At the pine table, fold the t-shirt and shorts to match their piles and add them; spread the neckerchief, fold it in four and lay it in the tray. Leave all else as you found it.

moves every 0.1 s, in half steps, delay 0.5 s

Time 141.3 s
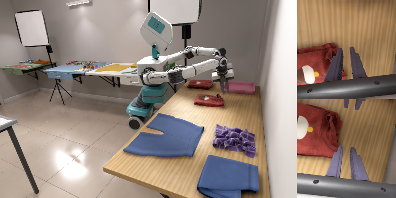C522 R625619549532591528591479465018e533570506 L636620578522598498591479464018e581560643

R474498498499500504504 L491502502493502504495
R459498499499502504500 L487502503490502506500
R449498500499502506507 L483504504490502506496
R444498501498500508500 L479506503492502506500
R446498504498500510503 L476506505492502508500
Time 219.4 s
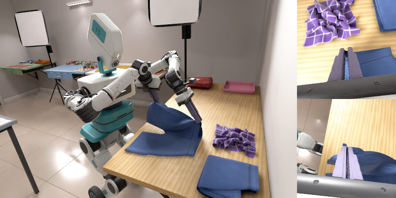C522 R501599490527583548588499453003e427575419 L554619456545586474452499412008e533553547

R473506449507500496500 L485504474e484498474
R473510449505500497500 L485506474498498500500
R475516449505498497500 L487508475
R474520451507498497500 L487512475
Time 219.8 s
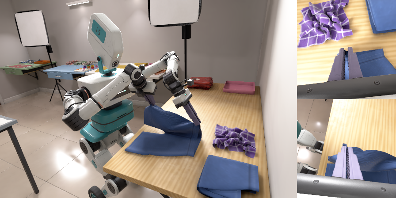C522 R495599478529580553589499454003e416580413 L551618450546585474452499412008e530553542

R474524451507500497500 L487512475
R476526453507500497500 L487512476
R477530456505500497500 L487516476
R477534456505500497500 L489518477
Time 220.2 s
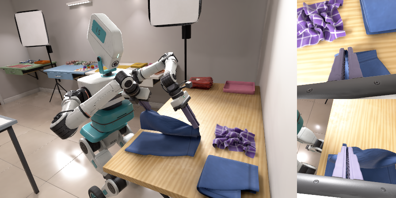C522 R489601467531576557589498454003e405586409 L548620444546585474453498412008e527553536

R479536458507500496500e453520499 L490518479
R480540461507500496500 L490520481499500498500
R481544465507500497500 L491522484
R483546467507500497500 L491524484
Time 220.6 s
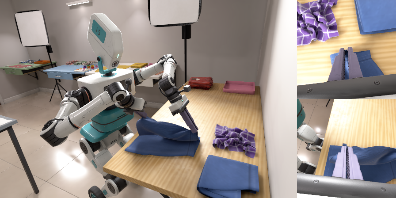C522 R484607456533572561589498454003e395592408 L545623439546585474453498412008e524556530

R486548470507498496500 L493524484
R487550475507498496500 L493526486
R490548479505500497500 L494526490
R493542486505502497500 L497522493
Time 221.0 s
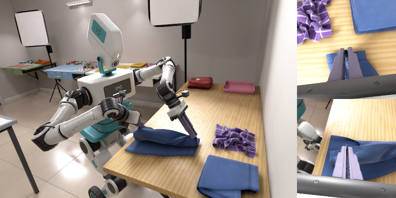C522 R479616448535568565589498454003e385597408 L543627434547584473453499412008e522559526

R496532491 L497518495
R496522493502500499500 L499512498498500500500
R497512497
hold
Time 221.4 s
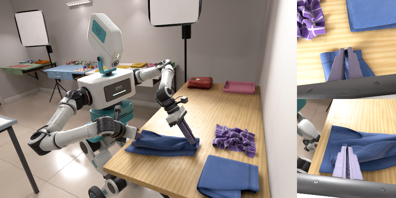C522 R476626442537563568589498454003e380602409 L542633431547584473453498412008e521562523

hold
hold
hold
L500500500
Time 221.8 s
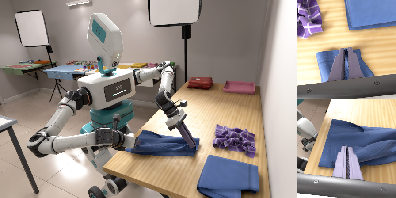C522 R476632440538561570589497454003e378604410 L541636431547584473453498412008e521563522

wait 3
R504490507 L502496500
R509478514 L503492503
R512468521 L505486505
R514462528 L502482509
R516462530 L504482509
R517462533 L506484512
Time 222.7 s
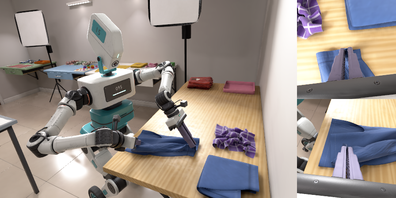C522 R476631441538561570589497454003e378604410 L541635431547584473453498412008e521563522

R517464533500498500500 L506484512500498500500
R519466535 L506482512
R519468535 L507484514
R518470537e523482497 L507484516
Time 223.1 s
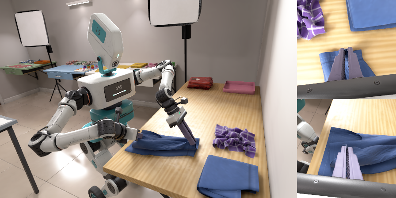C522 R479623447538561569589497454003e382602409 L542632432547584472453498412008e522561524

R520472537 L507484516
R522472540498500500500 L509486516
R522474540 L510488517
R521476542 L508486518502500500500
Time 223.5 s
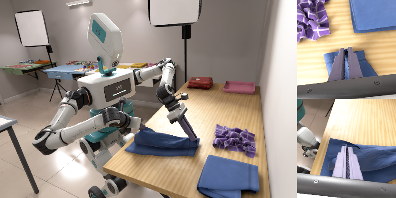C522 R483616454537561570589497455003e387600408 L544628435547584473454498411008e523559527

R521478542500500500500 L510486519
R521478542 L510488519
R521480542498500500500 L512488521
R521482542 L511488523501500502500
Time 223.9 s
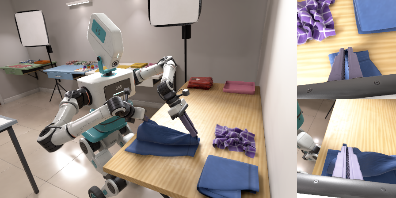C522 R488609463537562569589497455003e394597408 L546625439547584473453498412008e525556531

R520486539498502501500 L512490521
R517490535 L510492519
R513492525 L507494514
R509494516 L504496509
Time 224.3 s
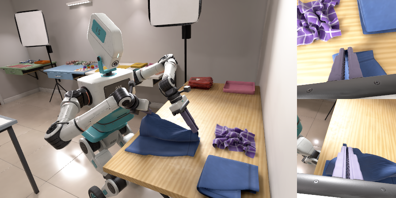C522 R492605472537563569589497455003e402594409 L548622443547584473454498411008e527554535

R504496507
hold
R500500500
hold
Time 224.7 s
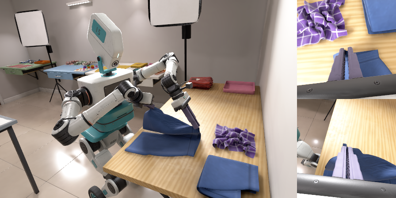C522 R496602480537564567589497454003e408592410 L550620447546585474453498412008e529553539

hold
hold
hold
hold
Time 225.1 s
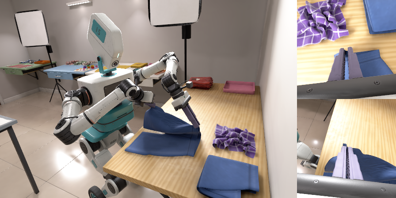C522 R497602481537564568589497454003e409591410 L550620448546585474454498411008e530553539

hold
hold
hold
R497502495505498497500 L499500496
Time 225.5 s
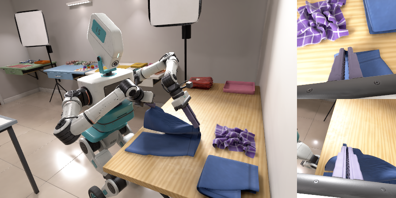C522 R497602481537564568589497454003e409591410 L550620448546585474454498411008e530553539

R493504486512500493500 L498502491502500499500
R490510479519500490500 L495504487505500497500
R487514475524500487500 L491506486505500497500
R488516473525500487500 L491506486505500497500
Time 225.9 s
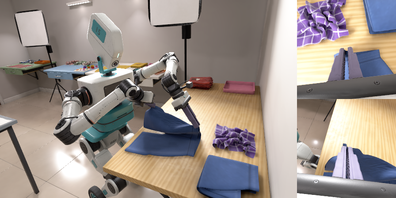C522 R497602481537564568589497454003e409591410 L550620448546585474454498411008e530553539

R488518473523500489500 L491508486505500497500
R487518475521500488500 L491508484505500497500
R487520475521500488500 L491510484505500497500
R487522475519498490500 L491510484
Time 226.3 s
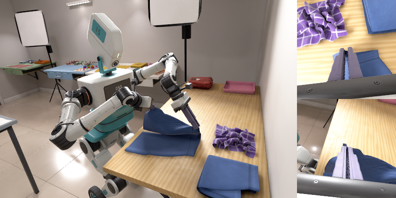C522 R495604477541551575589496454003e401600409 L549621445548585476454501411008e527554535

R487522476518498492500 L493512486503500497500
R489524477516500491500 L493512486505500497500
R489526477516500491500 L491514486
R489526477514500491500 L493516486502500499500
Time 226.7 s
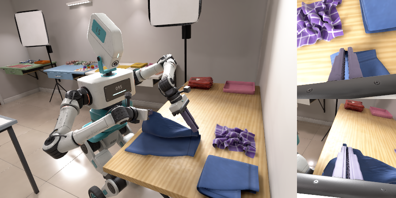C522 R492608471545534583588497453003e391610411 L547623442549585480454506412008e524555529

R490526479514500493500 L495518487502500499500
R490526481512500494500 L495516487502500499500
R493522486510500494500 L494516488502500499500
R494518490 L496512493
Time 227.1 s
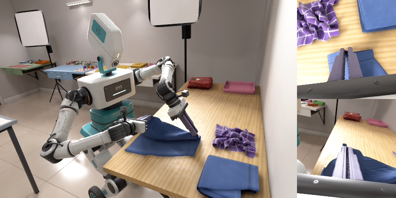C522 R489613466547519586588497453003e385618414 L545626439551584482454509412008e521558525

R497512493502500499500 L499508496
R499506496 L500504498
hold
hold
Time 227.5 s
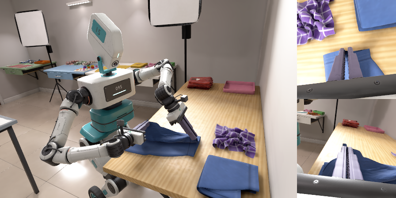C522 R487619461548509588588496453003e382623417 L544629436552584484454511412008e518561520

hold
R498502500 L497502495
R499502498 L496506489
R497504495 L494508488
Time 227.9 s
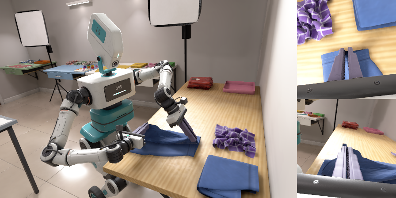C522 R487620460548507588588496452003e382624417 L544631435552584484454511412008e518561520

R497504495 L494508488
R497506497 L494506488
R497504497 L494506490
R499502498 L496504493
L499502498
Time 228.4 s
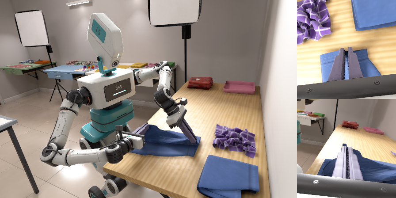C522 R486621460548507588588496453003e381624417 L543632434552584484454511412008e516563518

hold
hold
hold
hold
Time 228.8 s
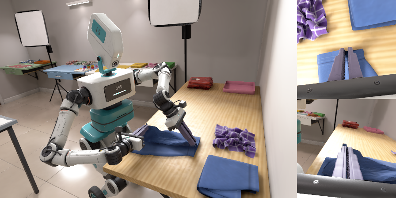C522 R486622459548507588588496452003e381624418 L542633431552584484454511412008e515564516

R500500500502500500540
R500500500502500500540
R500500500500500500540
R500500500500500500540
R500500500500500500530
hold
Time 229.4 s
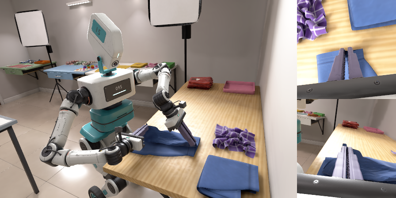C522 R486622459548507588588496452003e381624418 L542633432552584484454511412008e515564516

hold
hold
hold
hold
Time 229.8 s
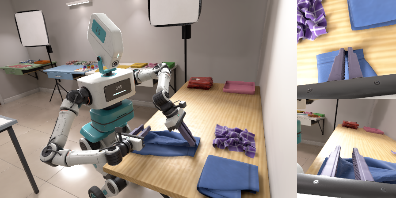C522 R486622459548507588588497452043e381624418 L542633432552584484454511412008e515564516

R494492488495500503500
R489484477488500506500e494468482
R481478467482500508500
R476476462477500511500
R478472462476500513500
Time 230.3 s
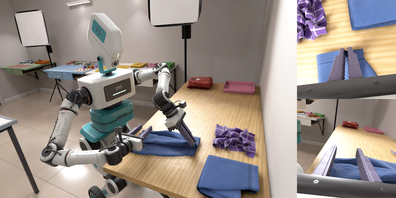C522 R486622459548507588588497452049e381624418 L542633432552584484454511412008e515564516

R479470464476500515500
R479472464476500513500
R481472469476500513500
R483476476479500512500
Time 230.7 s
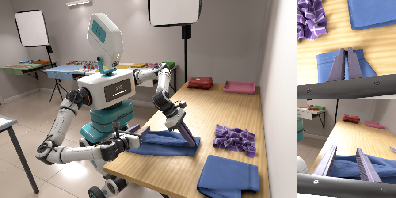C522 R482617452547521586588496453049e379616414 L542633432552584484454511412008e515564516

R486478480481498510500
R489484485486498507500
R494488490491500504500
hold
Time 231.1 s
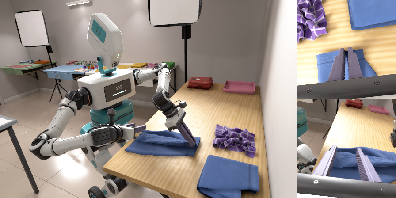C522 R477611445544541580588497453049e379606410 L542633432552584484454511412008e515564516

hold
R500500500500500500500
hold
hold
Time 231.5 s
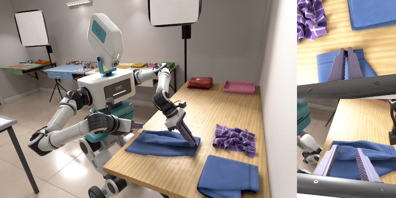C522 R475607442541552575589497454049e381602409 L542633432552584484454511412008e515564516

L499504496
L497510493
L494514490
L494516488
L494516488
L494514490
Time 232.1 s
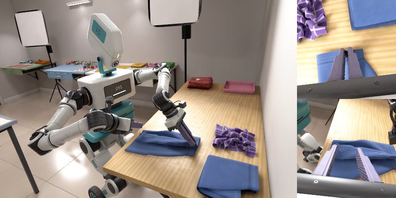C522 R475607441541553575589497454049e381601409 L542633431552584484454511412008e515565516

L496510493
L497508495
hold
hold
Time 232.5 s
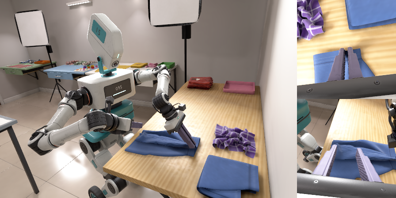C522 R475607441541553575589497454049e381601409 L541636430552584484454511412008e513567514

L500500500
hold
L500500500500500500527
hold
